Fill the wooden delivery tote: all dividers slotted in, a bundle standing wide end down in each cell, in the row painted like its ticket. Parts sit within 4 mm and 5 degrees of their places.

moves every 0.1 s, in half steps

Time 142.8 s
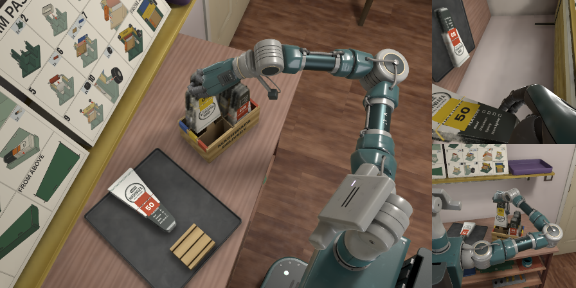C563 R479739422446564555427499431045t515515624i524576625m507574626r490543556l478542551e599727416

hold
R500500498
hold
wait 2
R500498496502498502500
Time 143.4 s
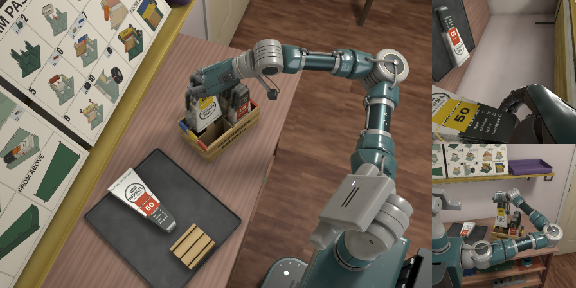C563 R479739422446564556427499431045t514515624i524576625m507575626r490543556l478542551e599727416

R502498496502498504500
R502500496502500504500t502514498m499493498
R502502494
R500504494502500502500
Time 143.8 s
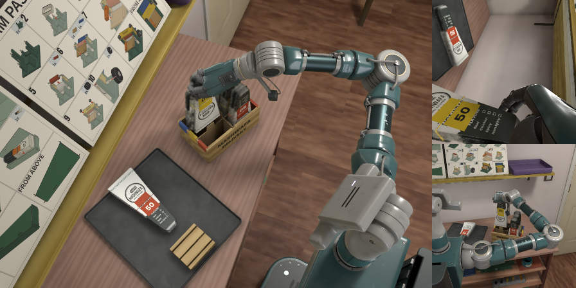C563 R479740422445562556428498431045t515515624i524576625m506574626r490543556l478542551e600728416

R500506496
R502508498
R504508498
R502508498
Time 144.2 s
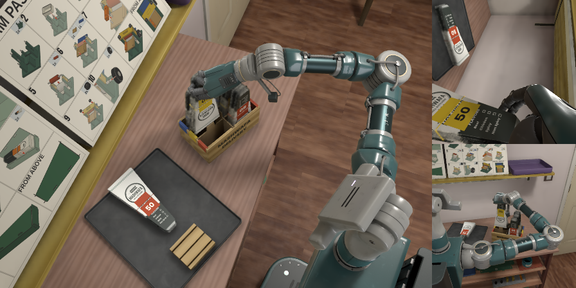C563 R479741422444561556428498431045t515515624i524576625m506574626r490543556l478542551e601728416

R502504496
hold
hold
R500498496
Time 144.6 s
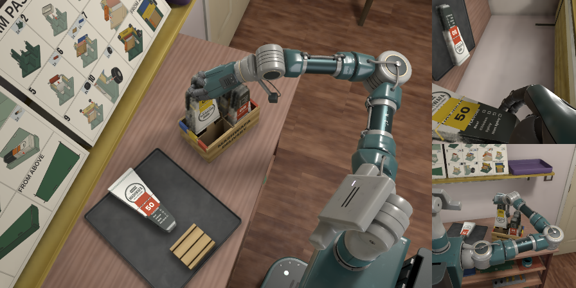C563 R480742422444561556428498431045t515515624i524576625m506574626r490543556l478542551e601728416

hold
R500500498
R502504498500500498500
R504508500
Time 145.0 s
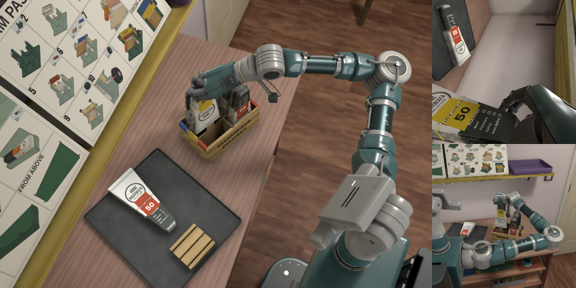C563 R480743422445562556428498431045t515515624i524576625m506574626r490543556l478542551e601728416

R506510500502498498500t500514498m500493498
R504512500
R502514498
R502520496
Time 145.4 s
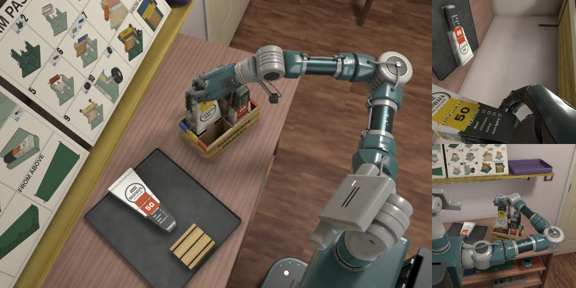C563 R480746423444561556428499430045t515515624i524576625m506574626r490543556l478542551e602729416

R502526496
R500538496
R500552496
R500564494
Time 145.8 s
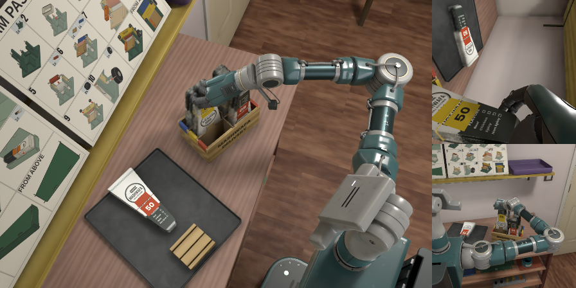C563 R480755423445561556428499430045t515515624i524576625m506574626r490543556l478542551e603730415

R500570494
R498566494
R498558496
R500544494
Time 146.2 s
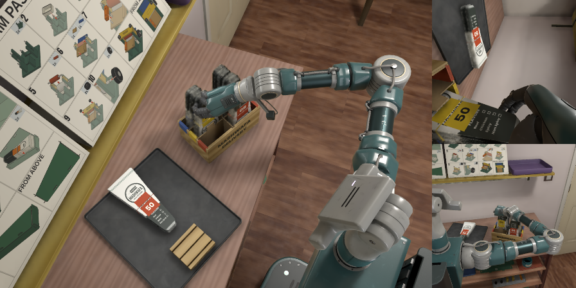C563 R480767423445561556428499430045t515515624i524576625m506574626r490543556l478542551e604732415

R500532494e498500500
R500518496e498496502
R500510496500500498500
R500502496
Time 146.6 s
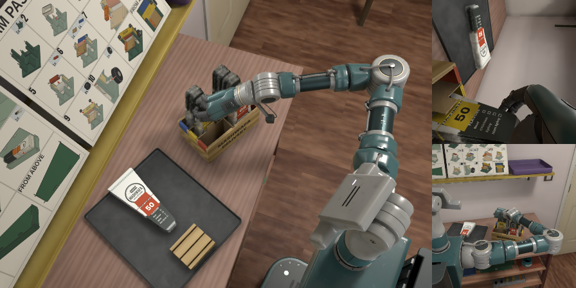C563 R480772423445562556428500430045t515515624i524576625m506574625r490543556l478542551e603732415

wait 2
R500500496t500510499i499495499m500495499
R500502496t500503500i500498500m500498500
Rt500499500i500501500m500501500
Rt500499500i500502500
Rt501499500i500502500m500502500
R500496498t501498500i500503500m500503500
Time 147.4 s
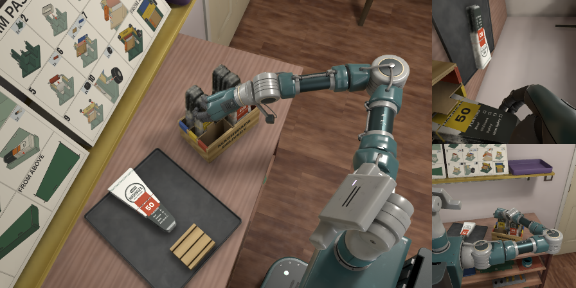C563 R480772423445562556428500430049t514513624i524578625m506576626r490543556l478542551e603732415

R500476496t501495500i500505500m500508500r500499501l500499501
R500450494t500490500i500510500m500513500r500499502l500500503
R495426482498500500500i500510500m500512500r500498506l500499504
R486416467498500498500r500499504l501498506
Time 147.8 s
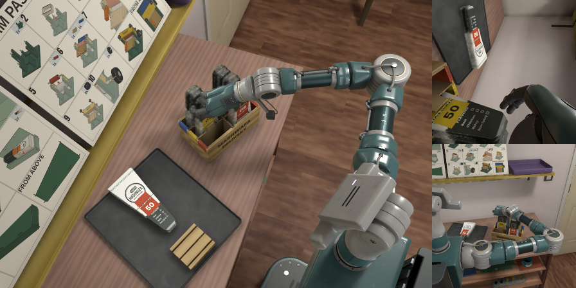C563 R480764422445562556428499430069t515504624i524588626m506588626r490541558l478542553e603731415

R470438436494498494500r500498504
R458474409493498491500r500498503l500499502
R451510394491498491500r500499503l500500502e429490515
R453532396491498491500e421492510
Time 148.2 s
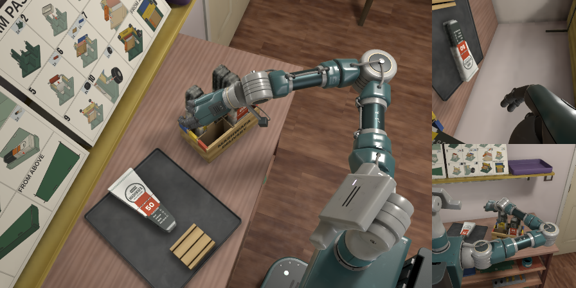C563 R472757406448567552429500429073t515502624i524590626m506591626r490539563l478540558e591729418

R457550403491498491500r500500502e423502509
R460562409493498491500r500500502e419514504
R462570415491498491500r500501501l501499501e420518500
R464574417491498489500r500501501
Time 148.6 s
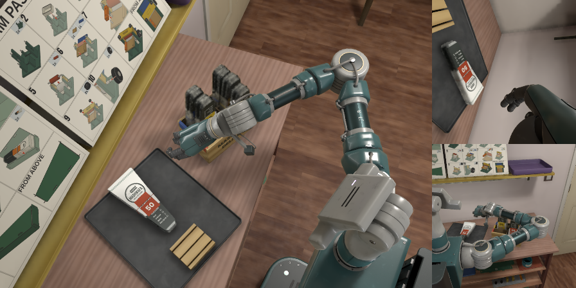C563 R463769388452574547430500429073t515502624i524590626m506591626r490540566l478540559e575730419

R464576417491498489500
R464576417491498491500
R464576417491498491500
R464574417493498491500
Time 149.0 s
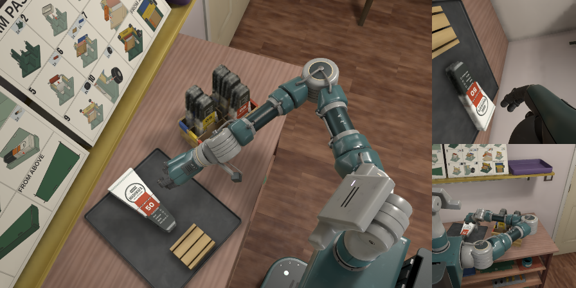C563 R455785371457580541431500428073t515502624i524590626m506591626r490540566l479539560e558738417

R464574417493498489500e420538472
R464576419493498489500e422540466
R465576425493498491500e432542465
R471574432492498493500
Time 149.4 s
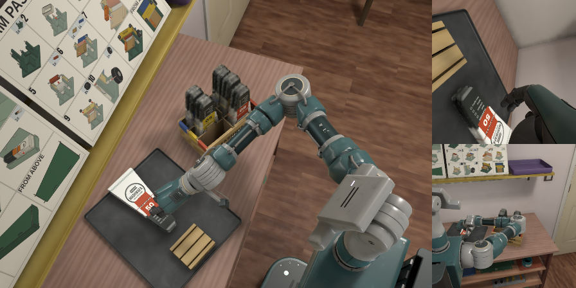C563 R448801355462585536431501427073t515502624i524590626m506591626r490540566l479539560e541746410

R479562450494498496500
R488546467
R495524484
hold
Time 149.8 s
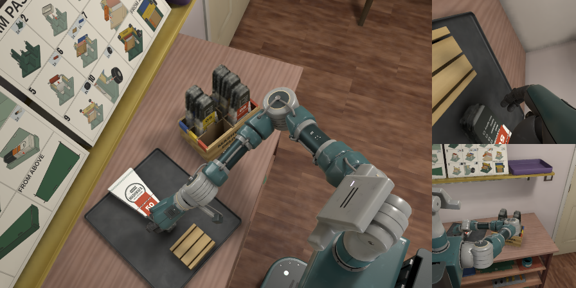C563 R445812348464587534432501427073t515502624i524590626m506591626r490540566l479539560e536753405

hold
hold
hold
R500514498t500503500i500498500m500498500
R500530500t500505500i500496500m500495500
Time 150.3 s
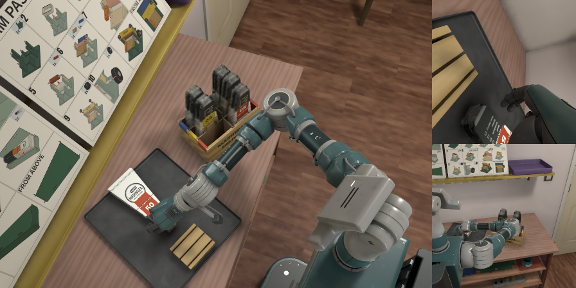C563 R445813348464587534432500427071t515504624i524589625m506590626r490540566l479539560e536754405

R502544500t500505500i500496500
R502544498t500505500i500495500m500495500
R502536496t500505500i500495500m500495500
R500522496i500495500m500495500
